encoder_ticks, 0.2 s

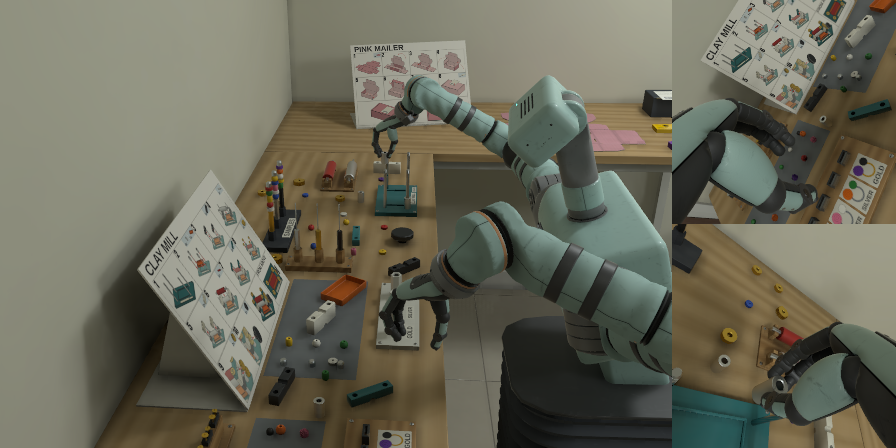R joints 8 87 40 86 102 -102 50, 475 -626 136, 1 0 -100, 90 -44 0, 10, tips 13 29 104, 20 52 105, 4 51 105. L joints 95 130 -50 123 149 -80 23, 398 356 228, 0 0 -100, -91 42 0, 40, tips 13 -13 105, 20 -65 106, 5 -66 105. Torso joints 124. Base. Camera 416 1170 783, 10 -90 -43, -100 -10 -2
2135,3033,2502,3022,3212,892,2611,10,13,29,104,20,52,105,4,51,105,3126,3525,1476,3442,3744,1136,2313,40,13,-13,105,20,-65,106,5,-66,105,124,0,0,2048

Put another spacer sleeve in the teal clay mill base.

2089,3011,2614,2992,3222,822,2590,0,13,46,98,18,45,103,4,42,101,3126,3525,1476,3443,3744,1136,2313,40,13,-12,105,20,-66,106,5,-66,105,124,0,0,2048
